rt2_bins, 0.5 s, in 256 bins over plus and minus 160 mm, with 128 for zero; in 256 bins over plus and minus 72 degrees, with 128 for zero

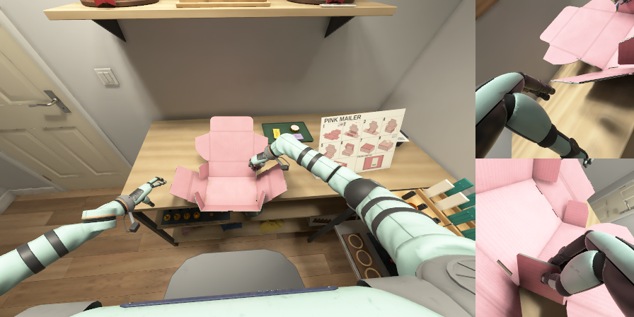R 509 -117 75, 13 -1 -99, 6 100 0, 0, tips 14 34 103, 18 43 105, 5 44 105. L 395 296 100, 38 -18 -91, -82 39 -42, 81, tips 13 10 104, 18 -88 105, 4 -89 105. Base. Head -4 49. Camera 73 -3 677, 64 -4 -77, -6 -100 0

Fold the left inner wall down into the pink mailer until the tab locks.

0 128 128 128 128 128 128 255 128 128 128 128 128 128 128 128 128 127 117 77 128 128 128 0 128 128 128 128 128 128 128 128 128 128 128 128 128 128
